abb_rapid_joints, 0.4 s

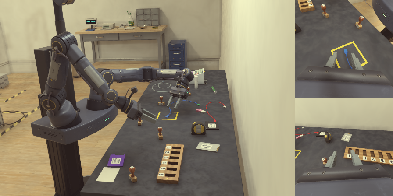R joints -21 33 -21 111 120 24 32, 584 -85 160, 70 47 -53, 56 -83 0, 44. L joints 67 79 90 74 127 -96 -90, 473 323 59, -12 -71 -69, -98 17 0, 44. Torso joints 482. Base. Camera 1287 -1220 733, -51 79 -33, 85 52 -6
T_ROB_R: MoveAbsJ [-20.7,33.1,-21.0,111.2,120.0,24.0,32.2], vmax, fine, tool0;
T_ROB_R: g_MoveTo 43.7;
T_ROB_L: MoveAbsJ [67.1,79.0,89.7,73.8,126.9,-96.4,-89.6], vmax, fine, tool0;
T_ROB_L: g_MoveTo 43.7;
Set_torso [481.6];
Set_base [0.0,0.0,0.0];

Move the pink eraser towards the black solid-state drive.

T_ROB_L: MoveAbsJ [71.0,77.6,91.2,72.7,127.0,-88.2,-80.9], vmax, fine, tool0;
Set_base [0.1,0.2,0.0];
